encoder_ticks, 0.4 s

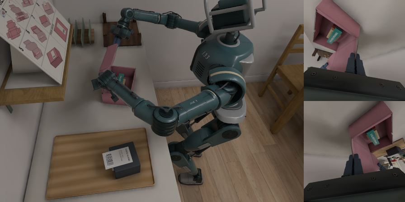R joints 71 42 -56 80 97 -73 -35, 594 -163 176, 27 63 -73, -91 41 1, 2. L joints 97 46 -98 87 113 -49 -26, 587 136 174, 32 -58 -75, 87 50 -1, 2. Torso joints 336. Base. Camera 309 908 953, 3 -67 -74, -99 -11 6
2858,2527,1412,2957,3148,1222,1650,2,3156,2568,937,3036,3333,1486,1753,2,336,0,0,2048

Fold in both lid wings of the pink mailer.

2856,2581,1354,3205,2859,1302,2201,4,3283,2549,797,3233,2942,1548,2456,4,336,0,0,2048
